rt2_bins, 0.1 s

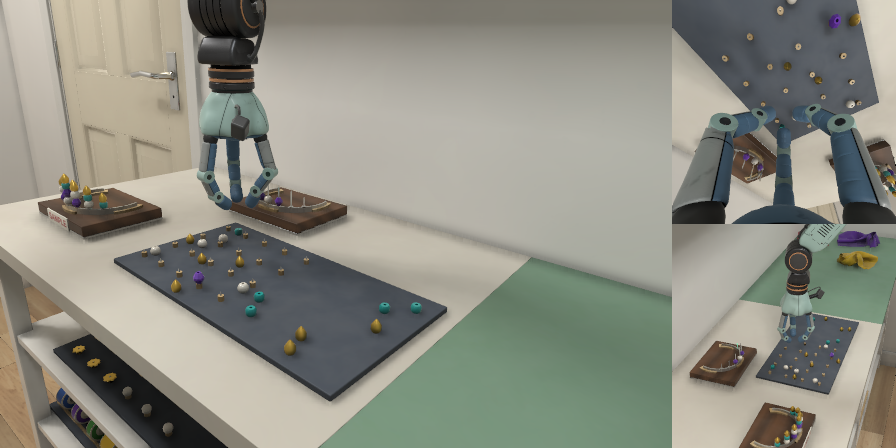R 469 113 97, 2 0 -100, -45 89 -1, 23, tips 0 -20 146, 17 10 147, -17 10 147. Base. Camera 57 -415 303, 72 60 -35, 65 -76 4

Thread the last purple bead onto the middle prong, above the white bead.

0 110 120 123 129 129 143 213 128 128 128 128 128 128 128 128 128 128 128 128
